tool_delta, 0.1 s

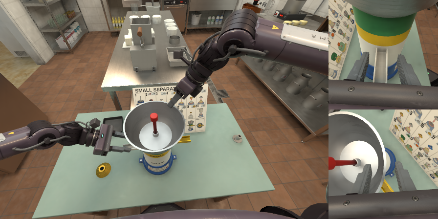R 36 352 350, -47 88 3, 47 22 85, 40. L -151 504 253, 86 50 8, 9 0 -100, 48. Base. Camera 718, 0 75 66, 100 0 0

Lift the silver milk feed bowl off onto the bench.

R500502526500500500500 L500500500 B500500500
